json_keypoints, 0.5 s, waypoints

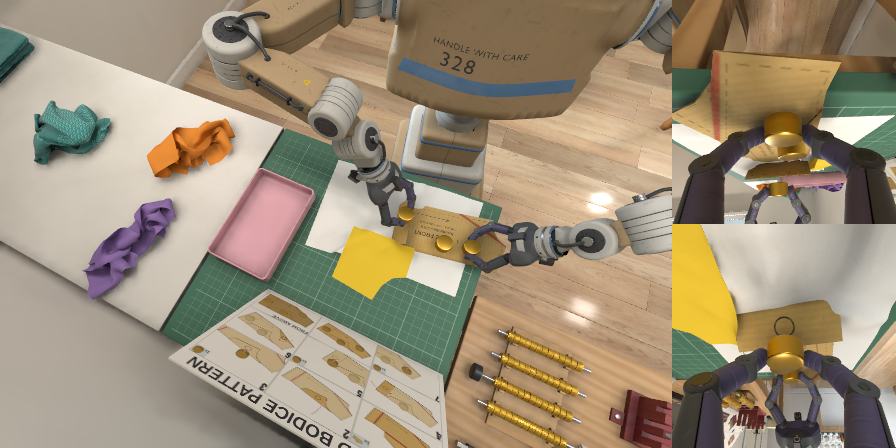R 388 -101 842, 15 51 -85, -96 30 0, 28, tips 0 -21 145, 0 24 146. L 419 64 799, -2 -62 -79, 100 -8 4, 28, tips 0 22 145, 0 -23 146. Base. Camera 674 -141 1522, -32 -15 -94, -24 97 -7
{"right": {"points": [369.3, -162.0, 943.7, 410.9, -108.5, 841.7, 364.6, -94.2, 841.8], "thumb": [0.0, -21.4, 145.2], "index": [0.0, 23.6, 146.1]}, "left": {"points": [420.8, 138.0, 893.3, 442.5, 62.1, 799.8, 394.6, 66.1, 797.8], "thumb": [0.0, 22.1, 145.3], "index": [0.0, -22.5, 145.7]}, "base": [0.0, 0.0, 0.000]}

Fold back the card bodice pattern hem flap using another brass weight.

{"right": {"points": [369.0, -159.0, 919.3, 403.2, -103.3, 817.2, 371.1, -93.4, 817.4], "thumb": [0.0, -1.0, 136.6], "index": [0.0, -6.8, 132.7]}, "left": {"points": [420.7, 138.2, 893.1, 435.2, 62.9, 799.2, 401.8, 65.6, 797.9], "thumb": [0.0, 1.8, 136.9], "index": [0.0, 7.3, 132.5]}, "base": [0.1, 0.3, 0.000]}
